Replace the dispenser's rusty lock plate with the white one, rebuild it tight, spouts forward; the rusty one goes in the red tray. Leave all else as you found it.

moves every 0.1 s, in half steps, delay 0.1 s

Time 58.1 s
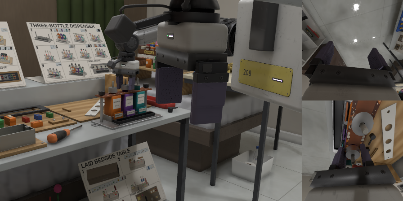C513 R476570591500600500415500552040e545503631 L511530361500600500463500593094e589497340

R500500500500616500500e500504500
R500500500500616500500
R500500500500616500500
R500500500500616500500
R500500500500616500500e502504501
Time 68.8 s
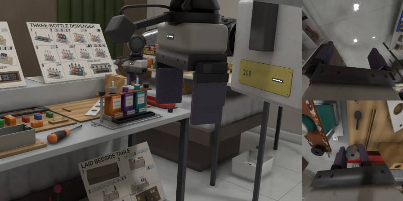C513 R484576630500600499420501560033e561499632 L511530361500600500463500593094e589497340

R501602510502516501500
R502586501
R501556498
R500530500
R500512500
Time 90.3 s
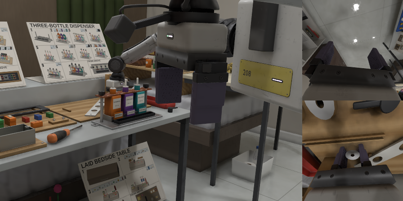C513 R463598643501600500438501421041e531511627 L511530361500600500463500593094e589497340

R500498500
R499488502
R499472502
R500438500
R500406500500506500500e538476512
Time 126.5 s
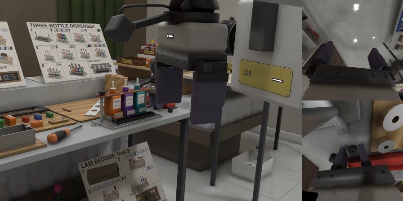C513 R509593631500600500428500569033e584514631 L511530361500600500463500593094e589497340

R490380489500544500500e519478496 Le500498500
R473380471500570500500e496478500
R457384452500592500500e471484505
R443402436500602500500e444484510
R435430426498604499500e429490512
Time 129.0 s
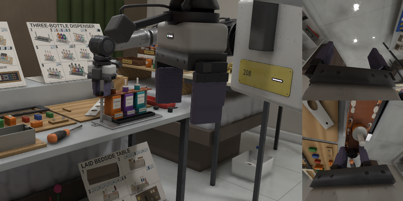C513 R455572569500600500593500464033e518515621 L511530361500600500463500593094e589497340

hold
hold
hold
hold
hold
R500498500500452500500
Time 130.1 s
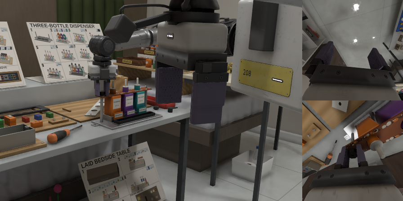C513 R455572569500600500582500557023e518516621 L511530361500600500463500593094e589497340

R503498499500380500500
R503498499500380500500
R503498499500378500500
R502498501500378500500
R502498501500378500500
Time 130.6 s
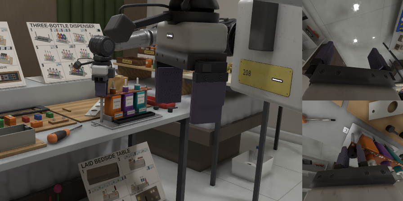C513 R455572569500600500487500599023e518516621 L511530361500600500463500593094e589497340

R503498502500380500500
R503498502500380500500
R503498502501380498500e500492500 Le502500501
R502498504501380498500
R502498504501378498500
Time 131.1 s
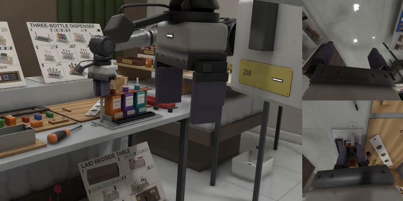C513 R455572569500600500407500536023e518515621 L511530361500600500463500593094e589497340

R502498504500380500500
R501498503500380500500
R501498503500380500500
R501498503500378500500
R500498504500380500500
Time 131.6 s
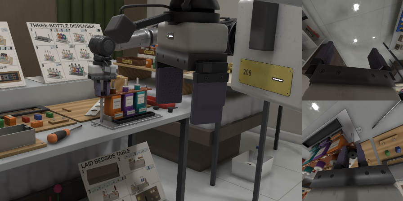C513 R456572569500600500425500434023e518515621 L511530361500600500463500593094e589497340

R500498504500380500500
R498498503500380500500
R499498502500378500500
R499498502500378500500
R499498502500388500510
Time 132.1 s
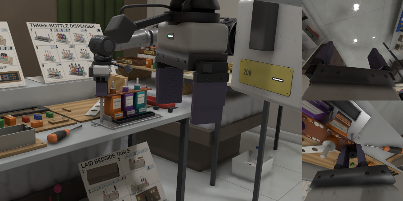C513 R456572569501600500523500403023e518515621 L511530361500600500463500593094e589497340

R499498502500428500509
R499498502500472500500
hold
R500502500500508500500
R501502498500548500500
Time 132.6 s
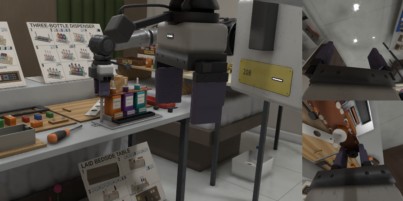C513 R455572570500600500551500414032e518515621 L511530361500600500463500593094e589497340

R501500498500590500500
R500500500500612500500
R500500500500618500500
R500500500500618500500
R500500500500618500500
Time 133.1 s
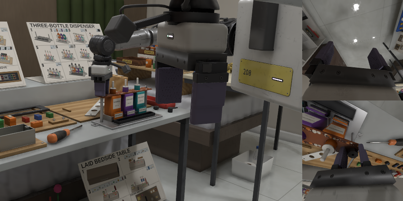C513 R455572569500600500471500404032e518516621 L511530361500600500463500593094e589497340

R500500500500618500500
R500500500500618500500
R500500500500616500500
R500500500500618500500
R500500500500618500500e498494499 Le502500501
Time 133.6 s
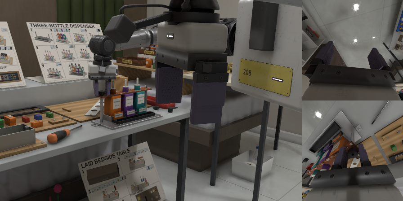C513 R455572569500600500401500489032e518516621 L511530361500600500463500593094e589497340

R500500500500618500500
R500498500500618500500
R500500500501616498500
R500500500501616498500
R500500500500618500500
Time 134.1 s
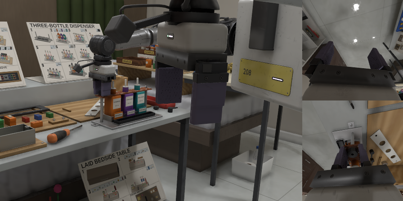C513 R455572569500600500441500581032e518515621 L511530361500600500463500593094e589497340

R500500500500618500500
R500500500500618500500
R500500500500618500500
R500500500500618500500
R500500500500616500500
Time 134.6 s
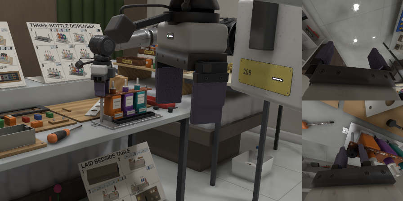C513 R455572569500600500542500591032e518515621 L511530361500600500463500593094e589497340

R500500500500616500500
R500500500500618500500
R500500500500618500500
R500500500500618500500
R500500500500610500468
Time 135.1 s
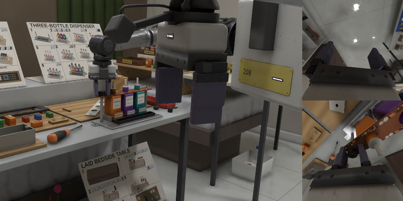C513 R455572569500600500600500509032e518516621 L511530361500600500463500593094e589497340

R500500500500572500500
hold
hold
hold
hold
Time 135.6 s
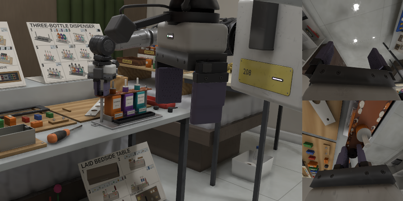C513 R455572569500600500597500477024e518516621 L511530361500600500463500593094e589497340

hold
hold
R500500500500454500500
R500500500500406500500
R500500500500384500500
R500500500500382500500
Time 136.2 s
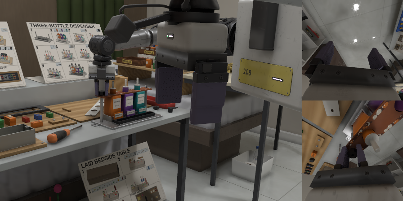C513 R455572569500600500596500529023e518516621 L511530361500600500463500593094e589497340

R500500500500382500500
R503500499500382500500
R503500499500382500500
R502500501500382500500
R502500501500382500500
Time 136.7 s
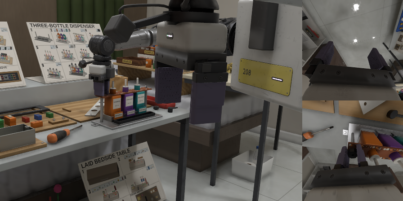C513 R455572569500600500531500595023e518516621 L511530361500600500463500593094e589497340

R502500501500382500500
R502500501500384500500
R502500501500384500500
R503500502500382500500
R503500502500382500500
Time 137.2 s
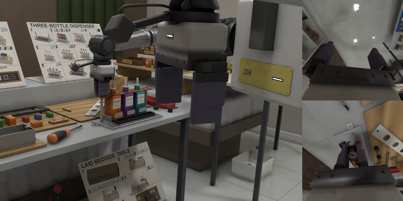C513 R455572569500600500425500567023e518516621 L511530361500600500463500593094e589497340

R502500504500382500500
R501500503500382500500
R501500503500382500500
R501500503500382500500
R501500503500384500500
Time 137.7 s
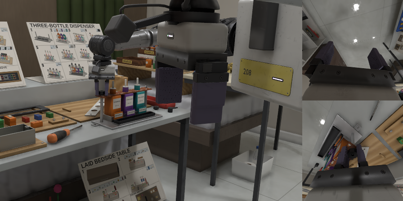C513 R455572569501600500406501467023e518516621 L511530361500600500463500593094e589497340

R501500503500384500500
R501500503499382502500
R501500503499382502500
R499500502500382500500
R499500502500382500500
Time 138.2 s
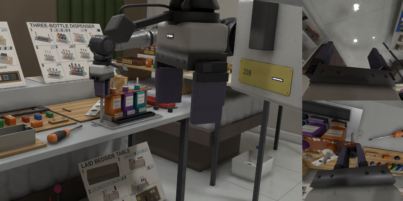C513 R456572569500600500482500402023e518517621 L511530361500600500463500593094e589497340

R499500502498382499500
R499500502498390499510
R499500502498428499509
hold
hold
